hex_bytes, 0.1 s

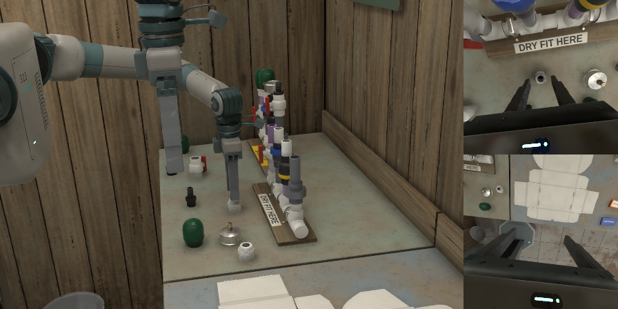R -109 286 792, 0 100 0, 11 0 -99, 128. L -35 621 1345, 0 100 0, 14 0 -99, 55. Base. Camera 682, -2 36 93, 100 6 0

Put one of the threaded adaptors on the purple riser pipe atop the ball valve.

800800800800800800000800800800800800800916800800800
